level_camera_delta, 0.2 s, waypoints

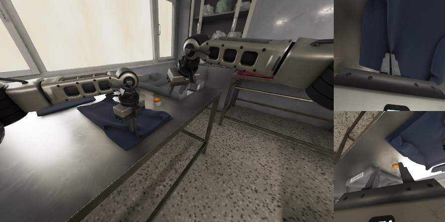R 38 177 474, -23 84 49, -91 0 -43, 50. L -144 298 372, -7 100 4, 53 0 85, 2. Base. Head 10 30. Camera 325, 0 50 87, 100 0 0

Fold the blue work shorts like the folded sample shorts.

R500500500 L497496496500500500498 B500500500
